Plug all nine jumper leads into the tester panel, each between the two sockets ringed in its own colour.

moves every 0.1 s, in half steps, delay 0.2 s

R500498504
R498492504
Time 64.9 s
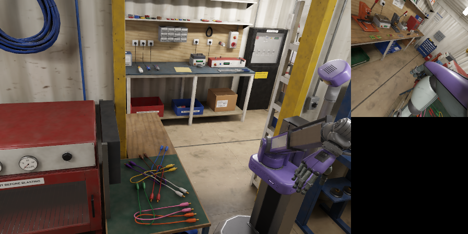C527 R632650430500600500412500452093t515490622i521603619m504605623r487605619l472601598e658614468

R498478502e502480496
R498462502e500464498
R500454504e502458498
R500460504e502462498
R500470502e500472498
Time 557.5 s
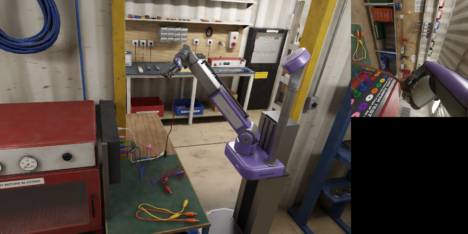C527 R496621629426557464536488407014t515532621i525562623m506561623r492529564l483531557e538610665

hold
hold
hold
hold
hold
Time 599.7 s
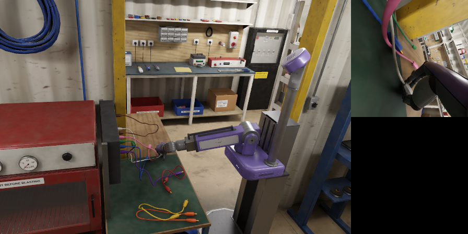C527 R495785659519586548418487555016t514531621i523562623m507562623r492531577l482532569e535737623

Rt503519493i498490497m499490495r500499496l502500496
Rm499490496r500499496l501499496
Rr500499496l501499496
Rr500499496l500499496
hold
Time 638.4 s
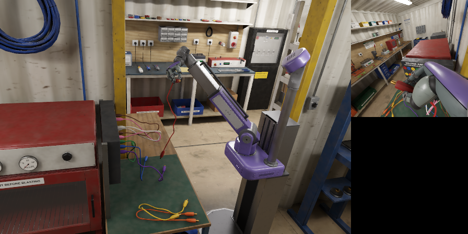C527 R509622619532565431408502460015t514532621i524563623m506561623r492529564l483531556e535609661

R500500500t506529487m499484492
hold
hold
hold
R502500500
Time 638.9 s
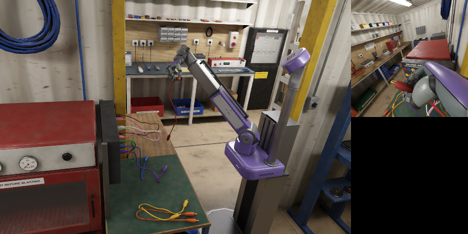C527 R509622619532564430409502460015t515532622i524563623m507561623r492529564l483531556e535609661

hold
hold
hold
hold
hold
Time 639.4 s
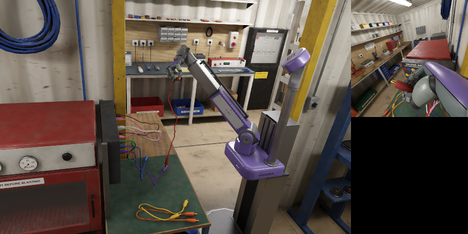C527 R509622619532564430409502460015t515532622i524563623m507561623r492529564l483531556e535609661

hold
hold
hold
hold
hold
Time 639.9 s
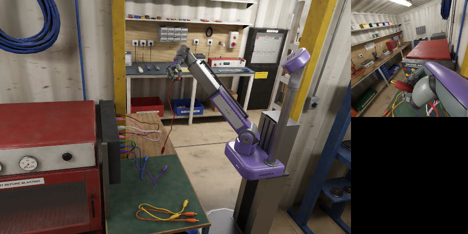C527 R509622619532564430409502460015t516532622i524563623m507561623r492529564l483531556e535609661

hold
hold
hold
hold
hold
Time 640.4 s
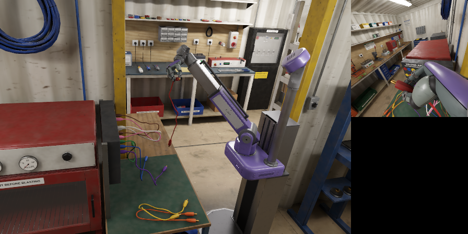C527 R509622619532564430409502460015t516532622i524563623m507561623r492529564l483531556e535609661

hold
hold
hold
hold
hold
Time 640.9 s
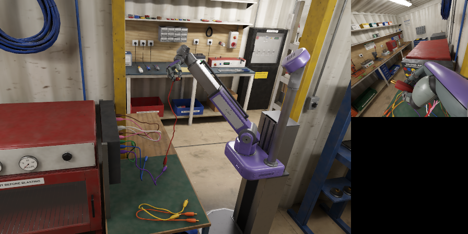C527 R509622619532564430409502460015t516532622i524563623m507561623r492529564l483531556e535609661

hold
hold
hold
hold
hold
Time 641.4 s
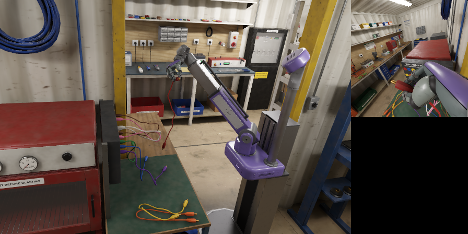C527 R509622619532564430409502460015t516532622i524563623m507561623r492529564l483531556e535609661

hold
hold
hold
Rm498483492
hold
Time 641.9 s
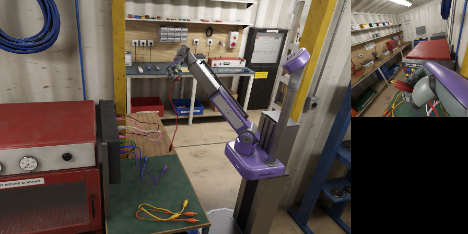C527 R509622619532564430409502460015t516532622i524563623m507561623r492529564l483531556e535609661

hold
hold
hold
hold
hold
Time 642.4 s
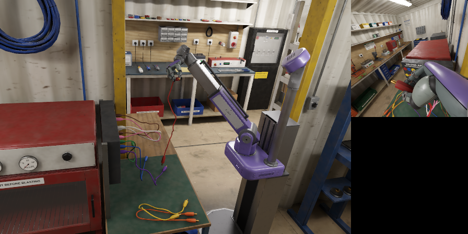C527 R509622619532564430409502460014t516532622i524563623m506560623r492529564l483531556e535609661

hold
hold
hold
hold
hold
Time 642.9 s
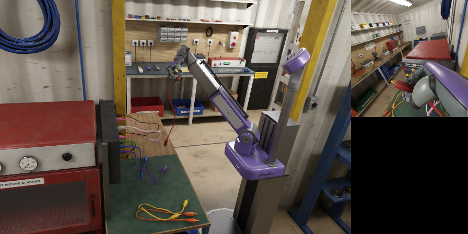C527 R509622619532564430409502460014t516532622i524563623m506560623r492529564l483531556e535609661

hold
hold
hold
hold
Rt503529487
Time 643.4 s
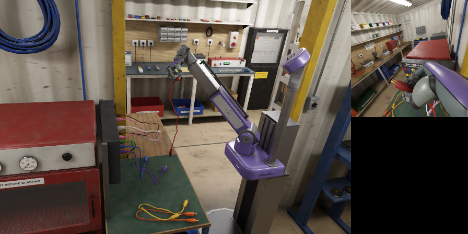C527 R509622619532564430409502460015t516532622i524563623m506560623r492529564l483531556e535609661

hold
hold
hold
hold
hold
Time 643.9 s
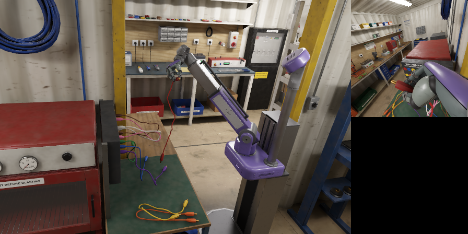C527 R509622619532564430409502460014t515532622i524563623m506560623r492529564l483531556e535609661

hold
hold
hold
hold
hold
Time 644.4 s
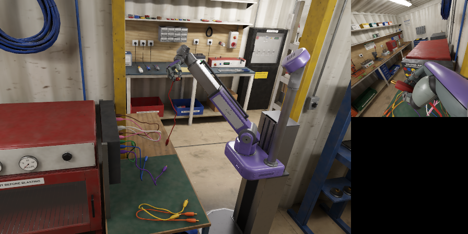C527 R509622619532564430409502460014t515532622i524563623m506560623r492529564l483531556e535609661

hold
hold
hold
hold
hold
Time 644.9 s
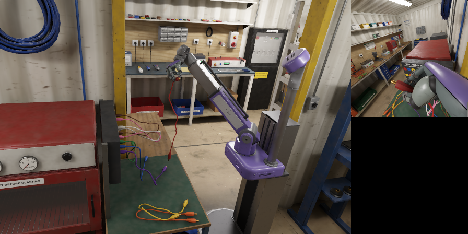C527 R509622619532564430409502460014t515532622i524563623m506560623r492529564l483531556e535609661

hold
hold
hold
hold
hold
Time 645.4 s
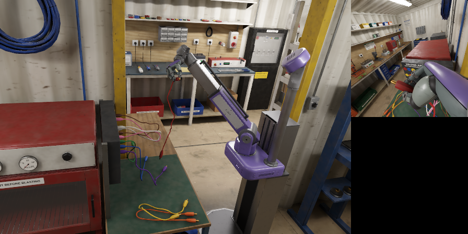C527 R509622619532564430409502460014t515532622i524563623m506560623r492529564l483531556e535609661

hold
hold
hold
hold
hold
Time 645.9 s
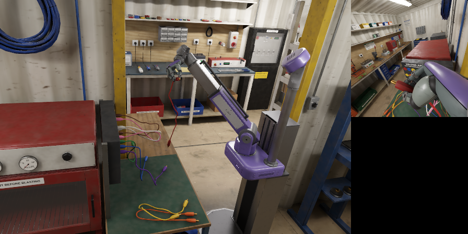C527 R509622619532564430409502460014t515532622i524563623m506560623r492529564l483531556e535609661

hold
Rt505529487m499483491
hold
hold
hold
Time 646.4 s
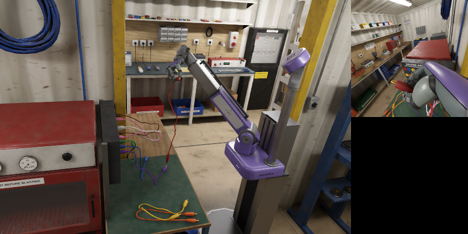C527 R509622619532564430409502460014t515532622i524563623m505560623r492529564l483531556e535609661

hold
hold
hold
hold
hold
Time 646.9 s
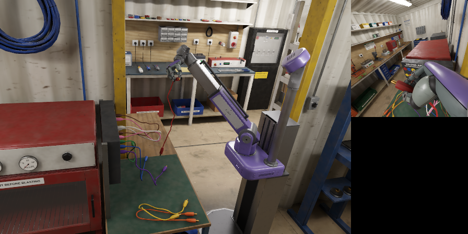C527 R509622619532564430409502460014t515532622i524563623m504560623r492529564l483531556e535609661

hold
hold
hold
hold
hold
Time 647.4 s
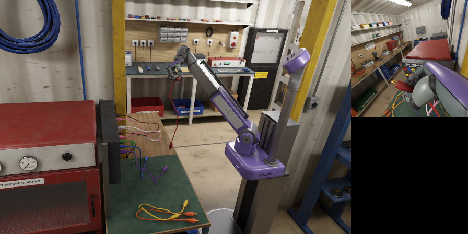C527 R509622619532564430409502460014t515532622i524563623m504560623r492529564l483531556e535609661

Rt504529487
hold
hold
hold
hold
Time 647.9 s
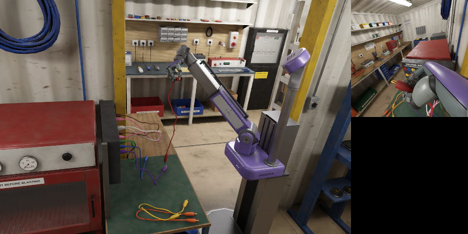C527 R509622619532564430409502460014t515532622i524563623m504560623r492529564l483531556e535609661

hold
hold
hold
hold
hold
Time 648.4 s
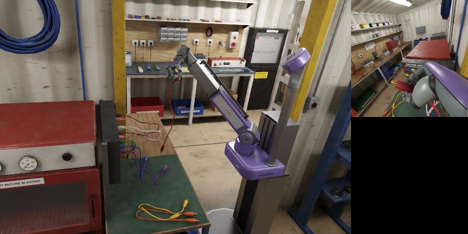C527 R509622619532564430409502460014t514532622i524563623m504560623r492529564l483531556e535609661

hold
hold
hold
hold
Rt503528487i497483495m501483491
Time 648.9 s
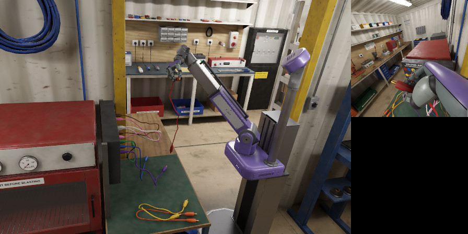C527 R509622619532564430409502460014t514532622i524563623m504560623r492529564l483531556e535609661

hold
hold
Rm498484491
hold
hold
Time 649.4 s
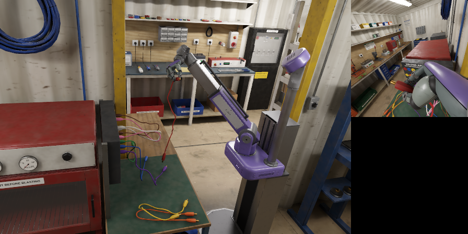C527 R509622619532564430409502460015t514531622i523562623m508560623r492529564l483531556e535609661

hold
Rm501483491
hold
hold
Ri498484496m499484492
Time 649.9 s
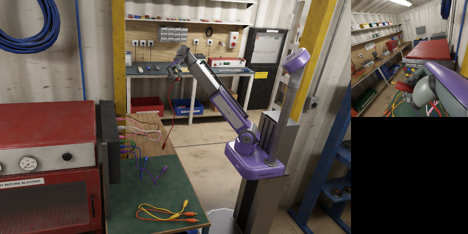C527 R509622619532564430409502460014t514532622i522562623m505560622r492529564l483531556e535609661

hold
hold
hold
hold
hold
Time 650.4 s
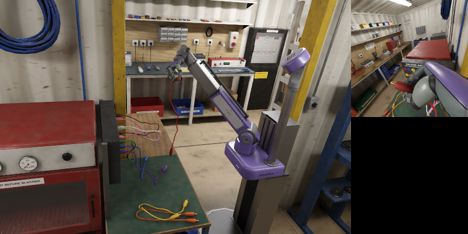C527 R509622619532564430409502460014t513531622i522562623m506560623r492529564l483531556e535609661

hold
hold
hold
Rt505529487i499486496
hold
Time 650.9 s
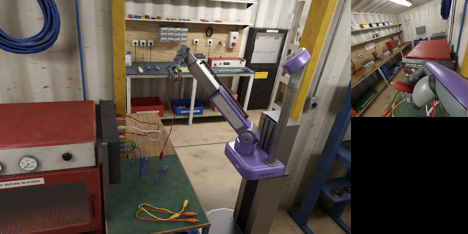C527 R509622619532564430409502460014t513531622i522562623m506560623r492529564l483531556e535609661

hold
hold
hold
hold
hold
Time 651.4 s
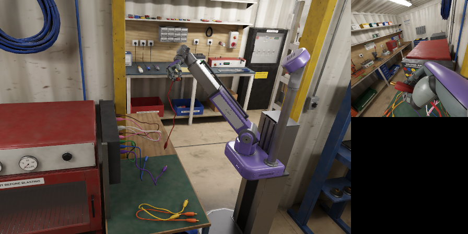C527 R509622619532564430409502460014t513531622i524561623m506560623r492529564l483531556e535609661

Rt506530487i497485496
hold
hold
hold
hold
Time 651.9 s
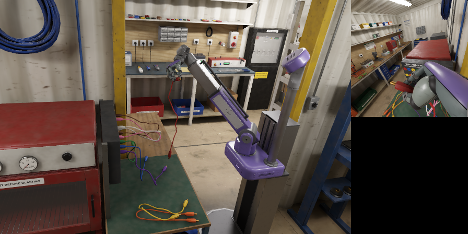C527 R509622619532564430409502460014t514531622i523562623m506560623r492529564l483531556e535609661

hold
R495506494502506500500
R491518485502512502500
R481536470504522504500
R470554459506532503500t506530486
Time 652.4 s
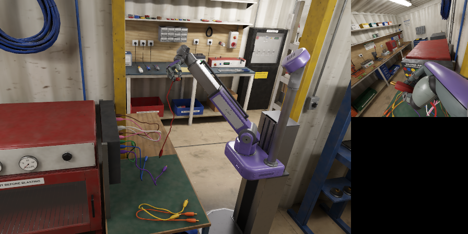C527 R509623618530565430408502462014t514531622i523562623m506560623r492529564l483531556e536610659

R461570446510542503500
R454582436512548503500
R451588430512552501500
R449588429512554501500
R449588431512554501500
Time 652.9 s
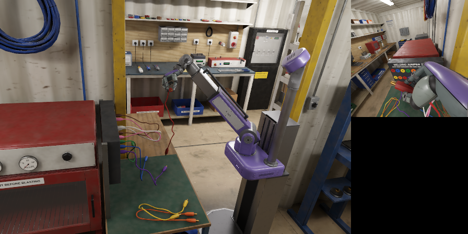C527 R498640605506570429400502493014t514531622i523562623m506560622r492529564l483531556e542625639

R449588431514554501500
R449590429514554499500
R447588427512554497500
R447590427512554497500
R447590427512554495500
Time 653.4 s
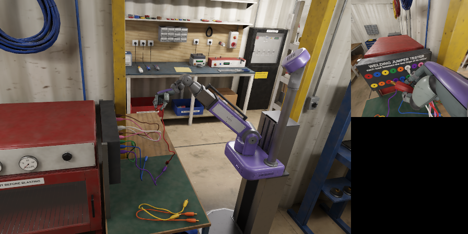C527 R484663588477577441408502538014t514531622i523562623m506559622r492529564l483531556e542642609

R447590427512554495500
R445588427511554493500
R443588427509552491500
R443590427509552489500
R443592431507550489500
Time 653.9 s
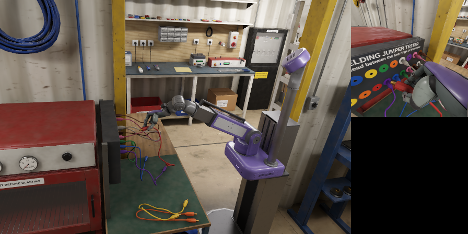C527 R469686570459584464434500576014t514531622i523562623m506559622r492529564l483531556e529658575

R444594435507548489500
R449588447505538491500
R456576460503526494500
R472556479500514496500
R483534492500506498500
